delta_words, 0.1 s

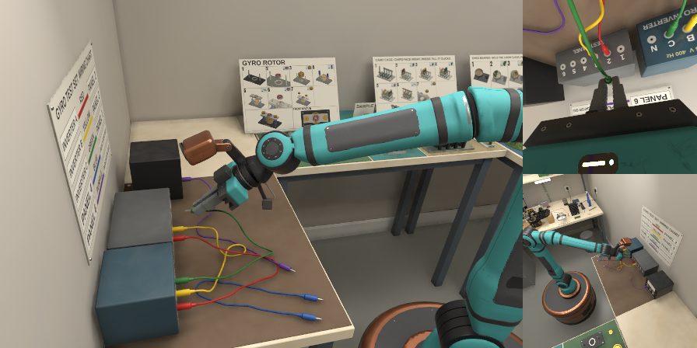R -121 520 711, -78 62 -8, 11 0 -99, 11. Base. Camera 663, 2 51 86, 100 -4 0

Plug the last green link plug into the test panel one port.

R right 1 down 58 near 27 ccw 7 close 11 B500500500
